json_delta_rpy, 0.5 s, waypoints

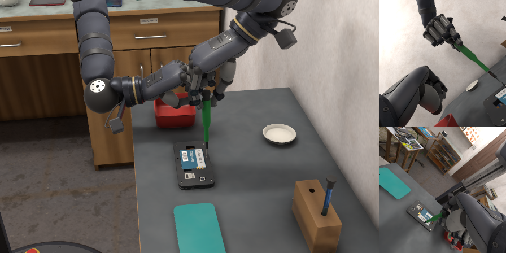R 487 -81 1018, -7 6 -100, -95 -31 5, 0, tips 13 38 124, 15 63 125, 7 45 62, -10 43 56, -22 42 51. L 482 34 961, 84 22 -49, -51 4 -86, 0, tips 21 -44 81, 17 -48 124, 6 -44 74, -10 -40 66, -23 -38 60. Base. Camera 509 -868 1489, -6 83 -56, 100 7 -1

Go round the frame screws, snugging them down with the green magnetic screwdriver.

{"right": {"position": {"x": -0.6, "y": -0.1, "z": 2.4}, "thumb": {"thumb_x": 3.6, "thumb_y": 21.7, "thumb_z": -8.7}, "index": {"index_x": 3.7, "index_y": -21.4, "index_z": -7.9}, "middle": {"middle_x": 0.0, "middle_y": 0.1, "middle_z": 0.0}, "ring": {"ring_x": -0.3, "ring_y": -0.6, "ring_z": 0.5}, "little": {"little_x": 0.4, "little_y": 0.1, "little_z": 0.1}}, "left": {"position": {"x": 0.4, "y": -0.1, "z": -0.2}, "rotation": {"roll": 0.0, "pitch": 0.0, "yaw": 0.2}, "thumb": {"thumb_x": -0.1, "thumb_y": 0.1, "thumb_z": -0.1}, "index": {"index_x": -0.4, "index_y": 0.2, "index_z": 0.6}, "middle": {"middle_x": -0.1, "middle_y": -0.2, "middle_z": 0.7}, "ring": {"ring_x": 0.3, "ring_y": 0.1, "ring_z": -0.3}, "little": {"little_x": 0.0, "little_y": 0.0, "little_z": -0.1}}, "base": {"forward": 0.6, "left": -0.1, "turn_left": 0.0}}
